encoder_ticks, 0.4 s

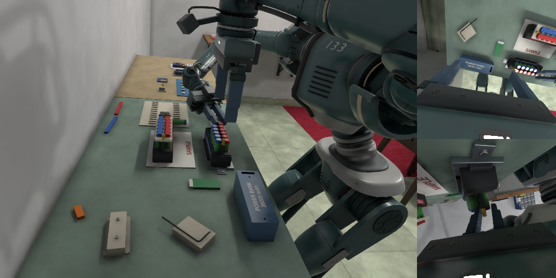R joints 86 58 -112 110 -23 56 -104, 326 -98 79, -38 85 -37, -91 -41 -1, 22. L joints 119 47 -95 114 -66 97 -112, 378 175 239, 0 0 -100, 0 -100 0, 110. Torso joints 322. Base. Camera 488 665 417, -16 -87 -46, -99 12 11
3031,2713,772,3296,1791,2680,866,22,3398,2585,970,3348,1303,3150,771,110,322,0,0,2048

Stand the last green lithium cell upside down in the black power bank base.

3118,2705,755,3294,1727,2737,924,22,3398,2585,970,3348,1302,3150,771,110,322,0,0,2048
